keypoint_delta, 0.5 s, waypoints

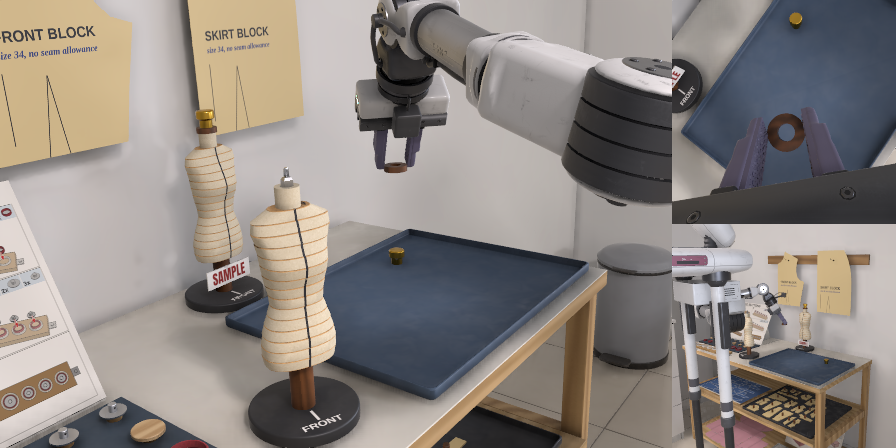R 70 201 930, -6 84 54, 99 0 11, 31. Base. Camera 1213, -2 30 95, 100 5 0

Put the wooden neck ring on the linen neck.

R427428344470500475453500502 B500500500
